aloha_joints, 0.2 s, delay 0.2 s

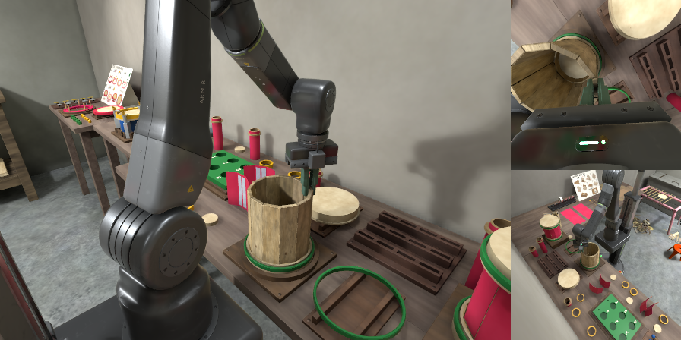R joints -12 25 104 0 51 133, 449 14 1036, 0 0 -100, 86 -52 0, 7. Torso joints 536. Base. Camera -60 -371 1401, 59 67 -44, 74 -67 -2
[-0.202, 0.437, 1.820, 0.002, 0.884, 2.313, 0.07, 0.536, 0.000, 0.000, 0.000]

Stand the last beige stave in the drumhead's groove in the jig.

[-0.202, 0.437, 1.821, -0.001, 0.882, 2.315, 0.18, 0.536, 0.000, 0.000, 0.000]
